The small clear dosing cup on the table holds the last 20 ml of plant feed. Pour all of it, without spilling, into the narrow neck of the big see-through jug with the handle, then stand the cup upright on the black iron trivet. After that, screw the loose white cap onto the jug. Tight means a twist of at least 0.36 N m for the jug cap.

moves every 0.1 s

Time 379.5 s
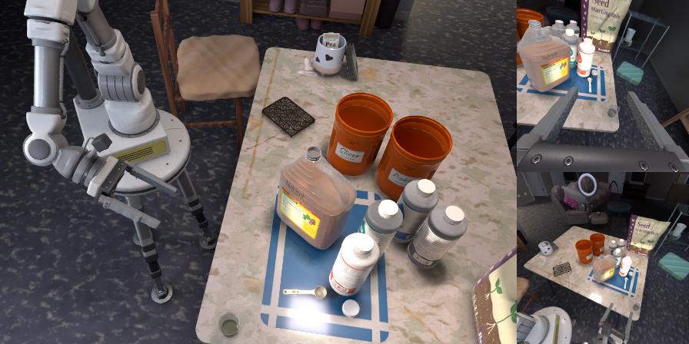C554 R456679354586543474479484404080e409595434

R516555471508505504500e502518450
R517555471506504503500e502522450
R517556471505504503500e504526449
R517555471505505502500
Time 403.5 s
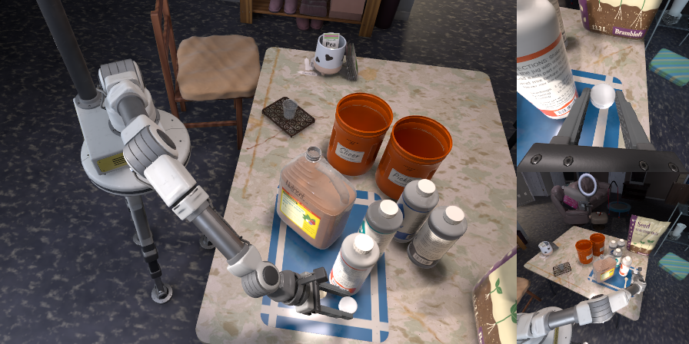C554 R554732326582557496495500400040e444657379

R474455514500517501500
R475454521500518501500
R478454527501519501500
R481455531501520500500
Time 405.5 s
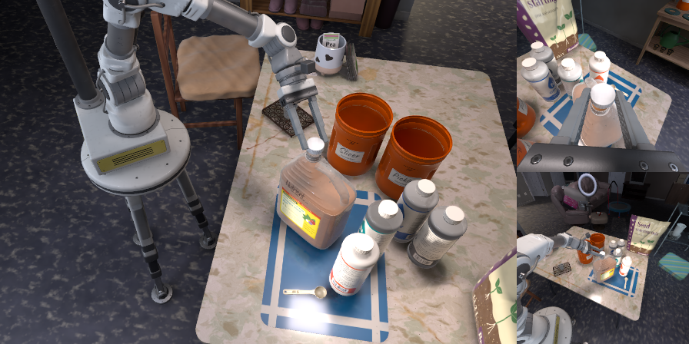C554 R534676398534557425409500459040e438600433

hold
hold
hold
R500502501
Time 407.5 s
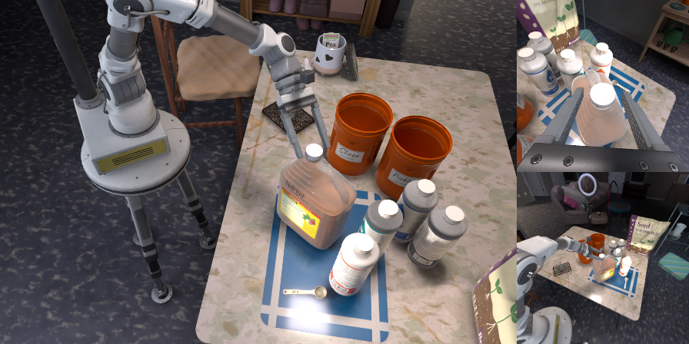C554 R535683398535560428410499456062e440601431

R500501500517482513500
R500501500521476516500e474501476
R500499501521472517500
R500500501518468517500
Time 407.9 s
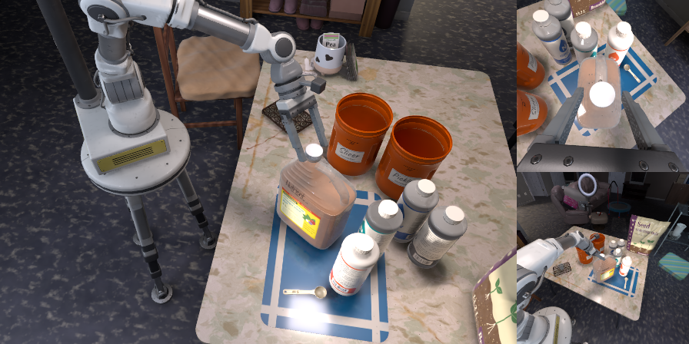C554 R534683398537583458429497430062e430602422

R500500502513464517500e494531446
R500501501509461516500
R500501501507460516500
R499501501505459515500
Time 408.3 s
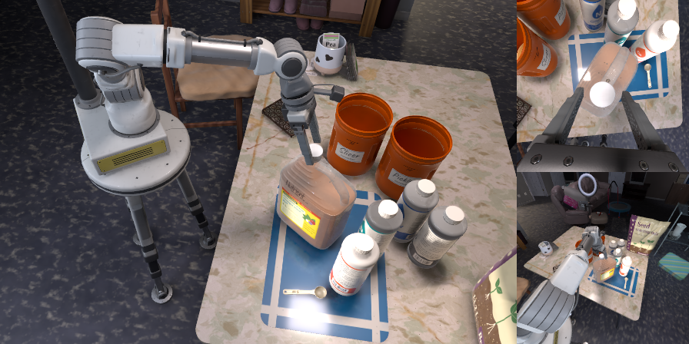C554 R534683399529595490475498403062e431616401

R499502501502459513500
R499502500499458510500
R500501500497457508500
R500501500497458507500
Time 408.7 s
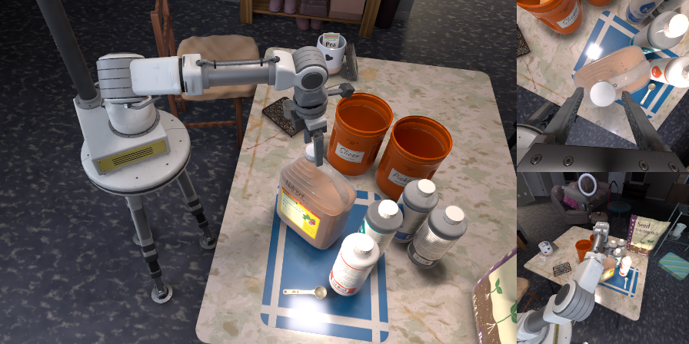C554 R534683399515599503534498406062e439626394

R500501500497458506500
R500501500496457506500
R500500500496457505500
R500500500497457503500
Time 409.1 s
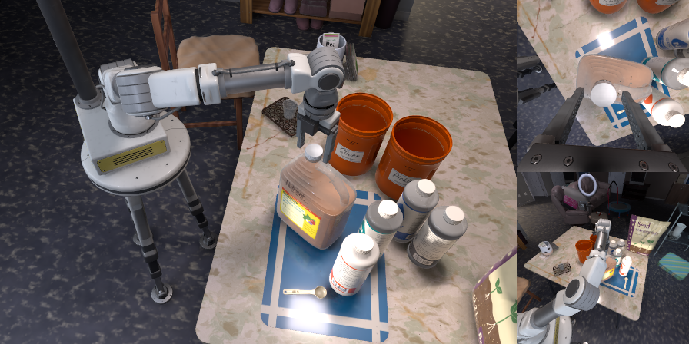C554 R534683399504600504582499443062e447632393

R499501499498457501500
R500501500498457500500
R500501500498457500500e506511495
R500500500498457500500
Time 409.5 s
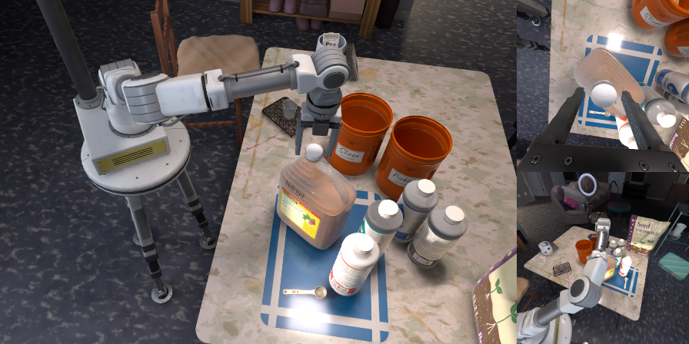C554 R534684399501600502600499502062e450636392

R500500500498458500500
R500500500498462500500
R500501500499473500500
R500500500499484500493
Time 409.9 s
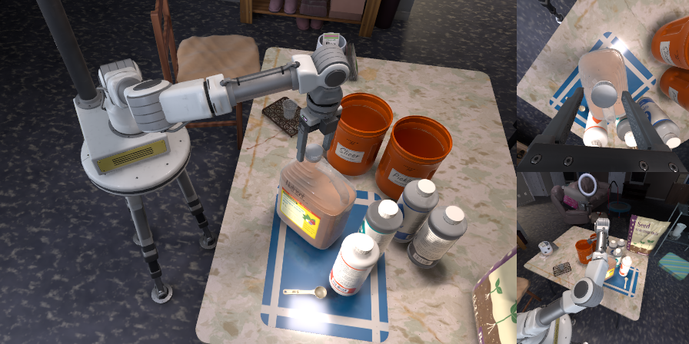C554 R534684399500600500586500551062e451639390

R500500500
R500500500500498500493
hold
R500500500500500500493
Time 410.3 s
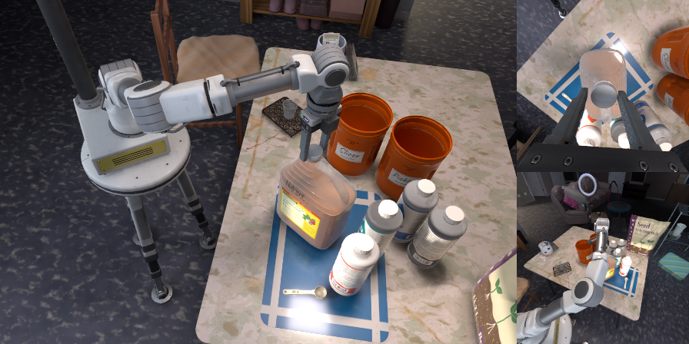C554 R534684399500600500582500557048e451639390

hold
R499500499500501501493
hold
hold
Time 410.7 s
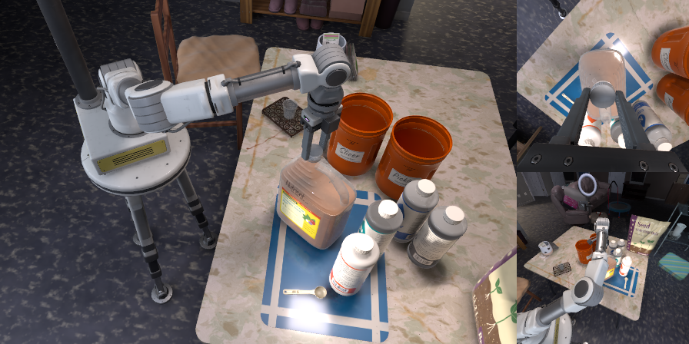C554 R534684399500600500583500556040e451639390

R499500499500500500500
R499500499500505500493
R499501499500518501500
R499501499500533501500
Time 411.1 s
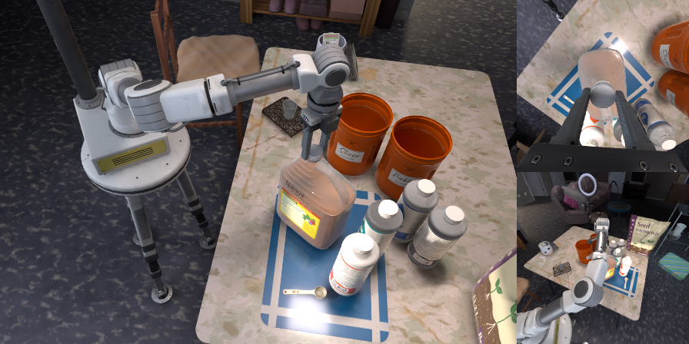C554 R534684399500600500588500548040e451639391

R499501499500546500500
R499502499500553501500e498491505
R499502499500556501500
R499502499500556501500
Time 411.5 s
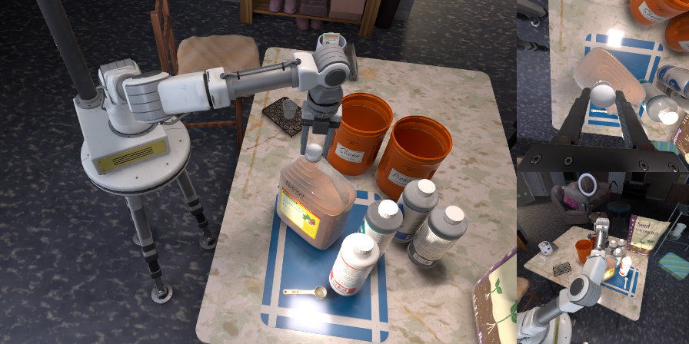C554 R534684399501600500598499479040e450634393

R499502499500556501500
R499502499500557501500
R499502499501557500500e498491506
R498502499501556500500
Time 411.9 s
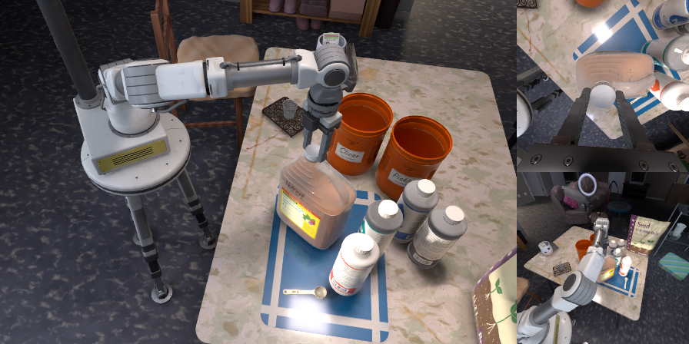C554 R534684399501600500553499415040e449629396

R498502499501556501500
R499502500501557501500
R499502500501557500500
R499502500500557500500
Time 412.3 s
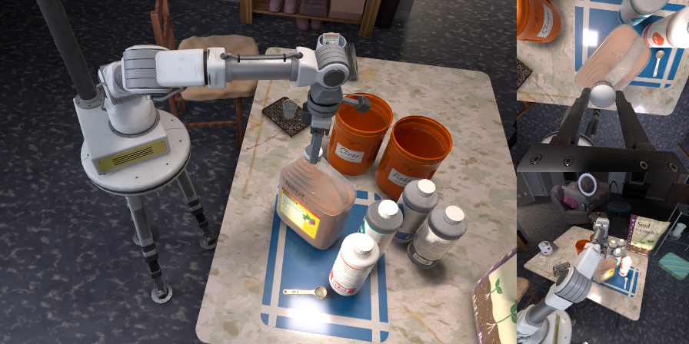C554 R534684399500600499476500403040e449624401

R499502500501556500500
R499502500501557500500
R499502500500556500500e499492509
R499502500500556499500
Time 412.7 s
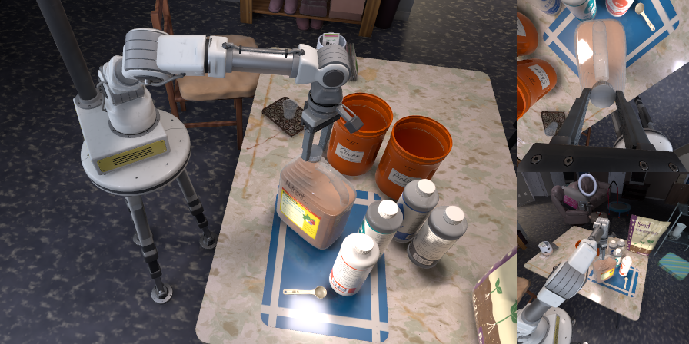C554 R534684399499600499414499449040e449620406

R499502500500557499500
R499502500500557499500
R499502500500556499500
R499502500500554499500e500493509
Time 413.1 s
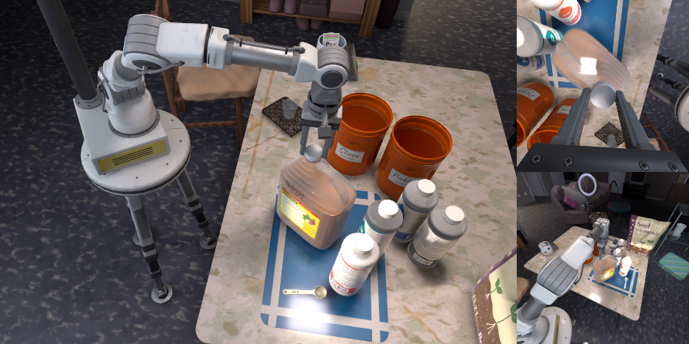C554 R534684399500600500404500526040e450617411

R499502500500550500500e499498502
R499502499500543500500
R499502499499532500500
R499502500499523500500
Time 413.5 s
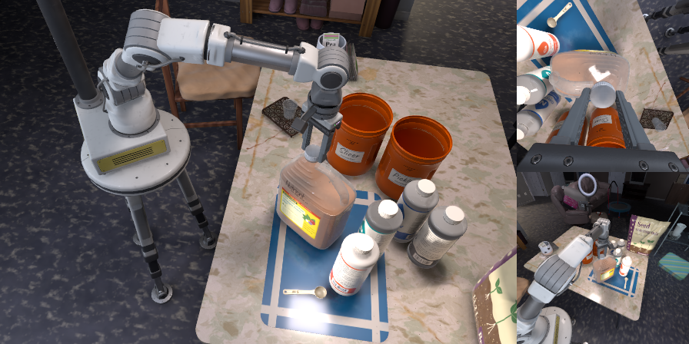C554 R534685399500600501435499576040e450616412

R499502499499516500500
R499502499499510500500
hold
R499502499499505500500
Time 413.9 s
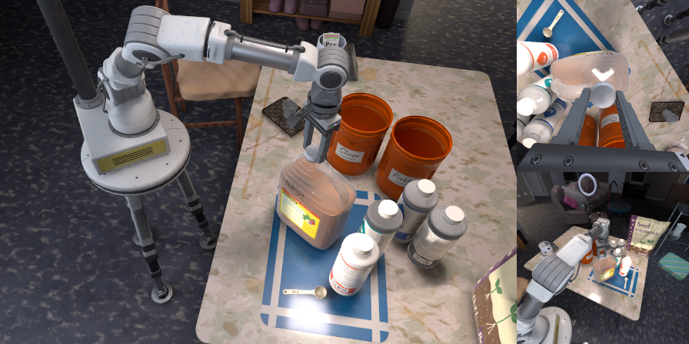C554 R534685399500600501445499583040e450615413

hold
R499502499499504500500
R499502499499503500515
hold
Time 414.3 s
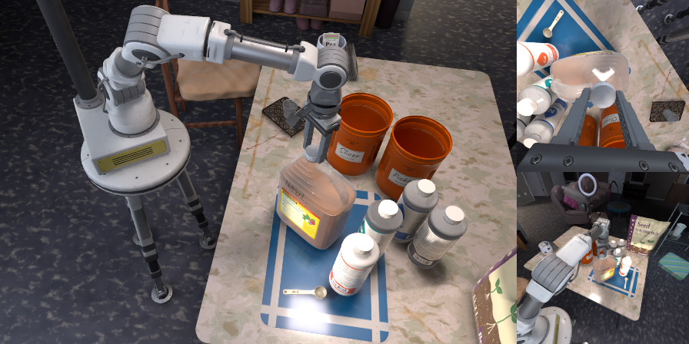C554 R534685399500600501445499584042e450615413

hold
hold
R500499500500501500525
R500497500500501500500
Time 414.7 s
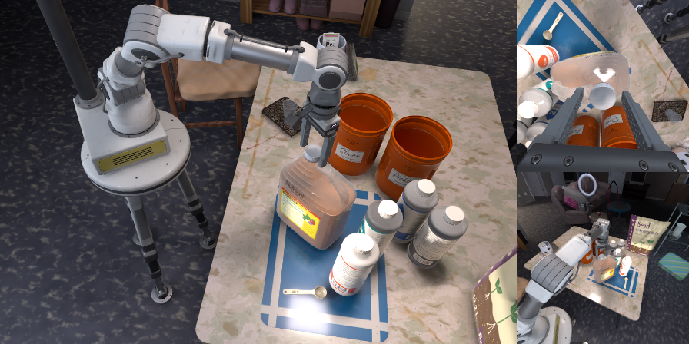C554 R534685399500600500447500585069e450615413

R500493500
R501482500
R501471500
R500466501
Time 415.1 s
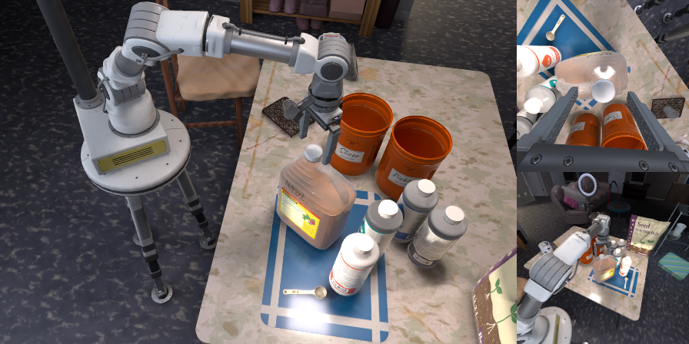C554 R534678398500600500448500585080e450614415

R500466501e502499503
R500474500
R500484499
R500493500
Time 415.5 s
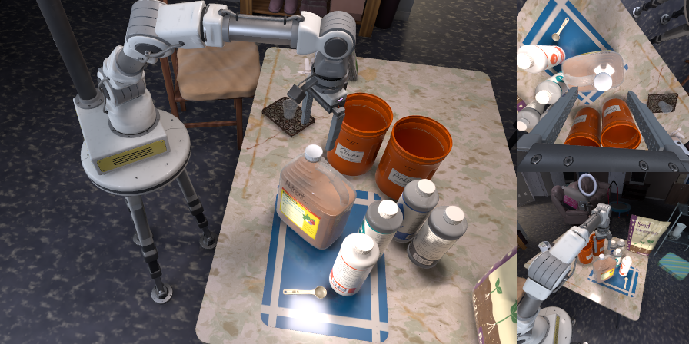C554 R534667399500600500448500585080e451613416

hold
hold
hold
hold
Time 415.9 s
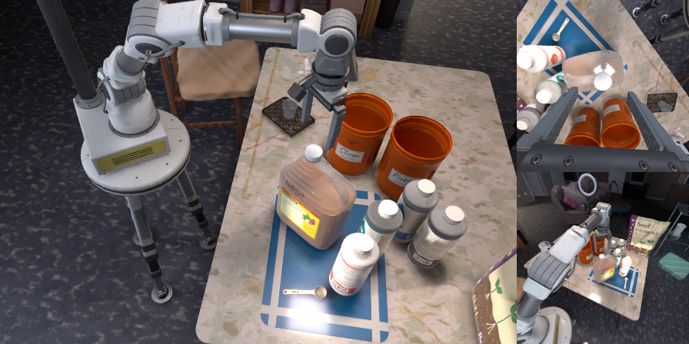C554 R534666399500600500448500585080e451614416

hold
hold
hold
hold
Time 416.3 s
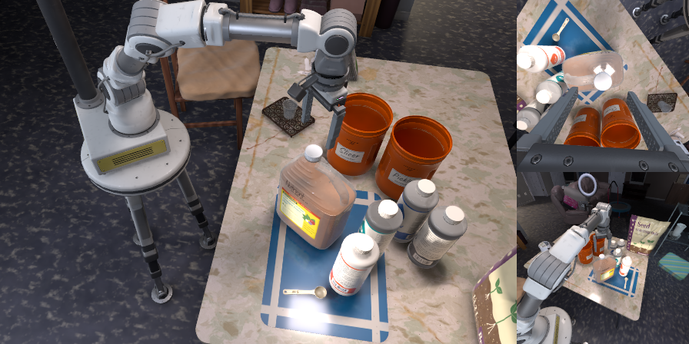C554 R534666399500600500448500585080e451614416

hold
hold
hold
hold
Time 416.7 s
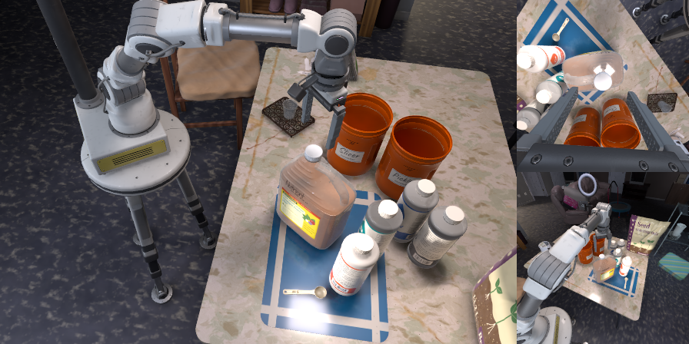C554 R534666399500600500448500585080e451614416

hold
hold
hold
hold
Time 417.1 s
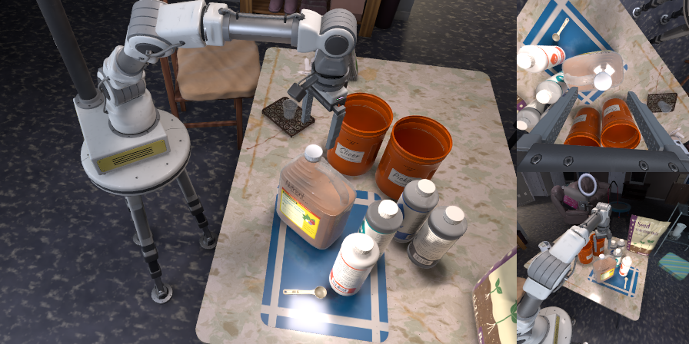C554 R534666399500600500448500585080e451614416

done
